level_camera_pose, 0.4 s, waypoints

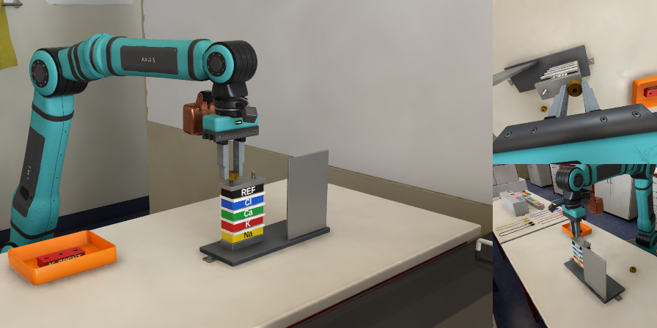R -31 342 1255, 0 100 0, -77 0 -64, 26. Camera 521, 0 25 97, 100 0 0
R492586564500600500423500436026

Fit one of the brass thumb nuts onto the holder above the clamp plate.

R492587564500600500423500436000
